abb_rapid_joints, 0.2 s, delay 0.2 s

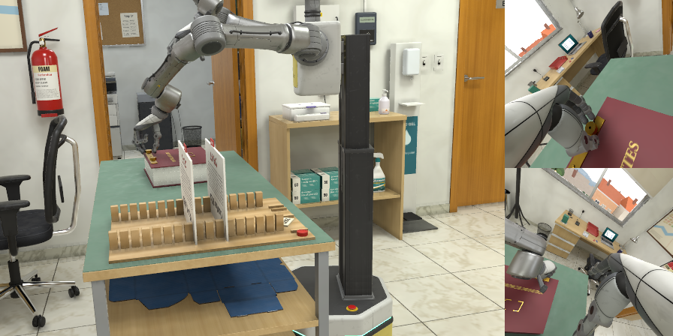R joints 102 32 -61 96 -111 99 -98, 557 76 1283, 0 0 -100, 100 0 0, 104, tips 9 -10 133, 25 112 135, 7 113 135, -11 113 131. L joints 86 53 -109 83 -116 30 -120, 705 208 948, 0 0 -100, -98 20 0, 30, tips 15 -28 134, 25 -73 135, 7 -74 135, -11 -44 71. Torso joints 826. Base. Camera 211 2231 1333, 5 -97 -23, -100 -4 -3
T_ROB_R: MoveAbsJ [101.9,31.7,-61.1,95.9,-110.6,99.4,-98.5], vmax, fine, tool0;
T_ROB_R: g_MoveTo 103.7;
T_ROB_R: Set_thumb [8.8,-10.0,133.1];
T_ROB_R: Set_index [24.9,112.2,134.9];
T_ROB_R: Set_middle [6.5,112.7,135.3];
T_ROB_R: Set_ring [-11.4,113.1,131.3];
T_ROB_L: MoveAbsJ [86.4,52.9,-108.6,83.4,-115.6,29.5,-119.8], vmax, fine, tool0;
T_ROB_L: g_MoveTo 29.6;
T_ROB_L: Set_thumb [14.8,-27.8,133.9];
T_ROB_L: Set_index [25.1,-73.5,135.3];
T_ROB_L: Set_middle [6.9,-73.6,135.1];
T_ROB_L: Set_ring [-10.9,-43.6,70.6];
Set_torso [826.3];
Set_base [0.0,0.0,0.0];

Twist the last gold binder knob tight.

T_ROB_R: MoveAbsJ [101.9,31.8,-61.1,95.9,-110.6,99.3,-98.5], vmax, fine, tool0;
T_ROB_L: MoveAbsJ [84.7,44.3,-100.5,81.5,-122.9,66.0,-75.9], vmax, fine, tool0;
T_ROB_L: g_MoveTo 29.8;
T_ROB_L: Set_thumb [15.0,-27.5,133.9];
T_ROB_L: Set_index [25.0,-73.6,135.3];
T_ROB_L: Set_middle [7.0,-73.7,135.1];
T_ROB_L: Set_ring [-10.9,-43.5,71.5];
Set_base [0.1,0.0,0.0];
